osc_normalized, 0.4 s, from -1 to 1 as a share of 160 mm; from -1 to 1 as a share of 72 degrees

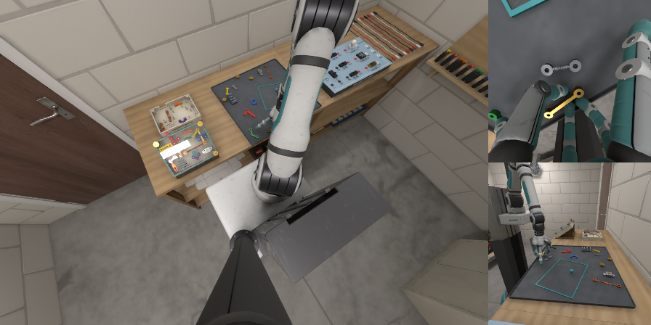R 362 -284 20, 0 0 -100, -100 1 0, 21, tips 0 -18 146, 112 -36 130, 10 17 147, -11 15 146, -113 -37 129. Base. Camera -12 157 825, 31 -19 -93, -51 -86 0

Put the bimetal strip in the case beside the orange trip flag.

[0.000, 0.000, 0.000, 0.000, 0.000, 0.000, 0.98, 0.000, 0.023, -0.002, 0.000, 0.000, 0.000, -0.013, -0.016, 0.000, 0.019, -0.023, 0.000, 0.000, 0.000, 0.000, 0.000, 0.000, 0.000]
